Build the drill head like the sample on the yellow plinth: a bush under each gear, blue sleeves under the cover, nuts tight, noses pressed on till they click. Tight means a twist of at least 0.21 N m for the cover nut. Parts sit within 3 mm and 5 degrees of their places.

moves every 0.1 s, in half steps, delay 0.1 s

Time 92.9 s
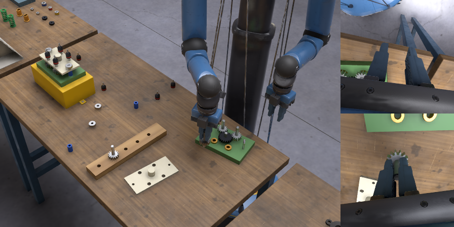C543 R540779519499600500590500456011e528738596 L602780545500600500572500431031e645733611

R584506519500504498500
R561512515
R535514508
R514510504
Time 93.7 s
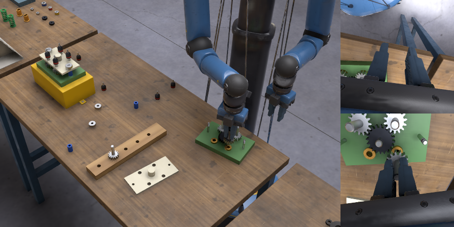C543 R557782522500600500589500454011e531738597 L602780545500600500572500431031e645733611

R500508500
R500518500
R498518500
R498514502
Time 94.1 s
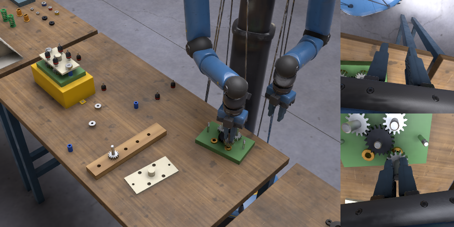C543 R557785522500600500589500454011e531738597 L602780545500600500572500431031e645733611

R500508500
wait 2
R500498500
R500500500
R500508500
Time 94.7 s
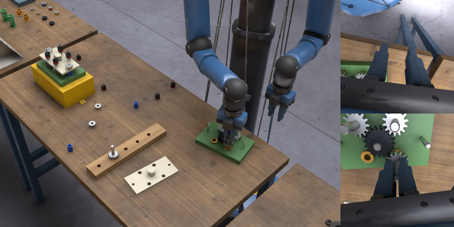C543 R557786522500600500589500454011e531738597 L602780545500600500572500431031e645733611

R500516500
R500518500
R500516500
hold
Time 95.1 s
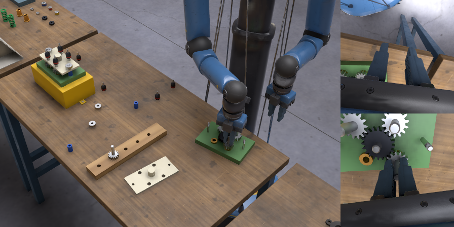C543 R557789522500600500589500454011e531738598 L602780545500600500572500431031e645733611

hold
R500500500
hold
R500500500500500500510
R500500500500500500508
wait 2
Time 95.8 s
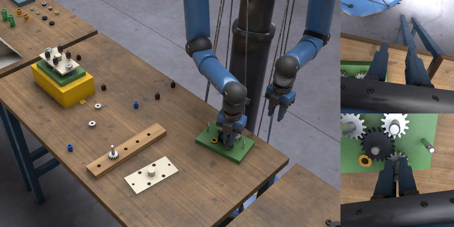C543 R557790522500600500589500454011e531738598 L602780545500600500572500431031e645733611

R500496500
R500478500
R498456500500500500509
R490442501
